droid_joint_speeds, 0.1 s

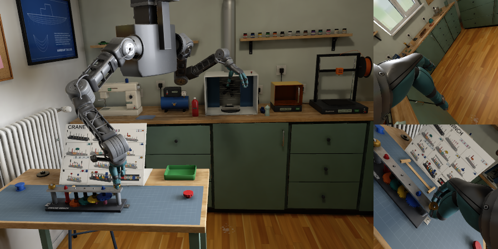R joints -4 60 -12 70 81 -100 -153, 272 -565 105, -1 0 -100, -75 66 0, 23, tips 15 27 124, 24 65 126, 6 65 125, -10 40 66. L joints -39 28 50 144 56 -81 -1, 303 439 354, 0 0 -100, -100 0 0, 96, tips 15 12 123, 21 -106 124, 4 -106 125, -13 -107 122. Torso joints 570. Base. Camera 1162 -1284 660, -57 77 -28, 81 58 -5

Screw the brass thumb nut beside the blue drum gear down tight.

[-0.52, -0.10, 0.74, -0.12, 0.63, 0.41, 1.10, 0.92, 0.004, 0.030, -0.014, -0.004, -0.013, -0.008, 0.000, -0.012, -0.009, 0.000, 0.000, 0.000, 0.00, 0.00, 0.00, 0.00, 0.00, 0.00, 0.00, 0.00, 0.000, 0.000, 0.000, 0.000, 0.000, 0.000, 0.000, 0.000, 0.000, 0.000, 0.000, 0.000, 0.000, 0.000, 0.000, 0.00]
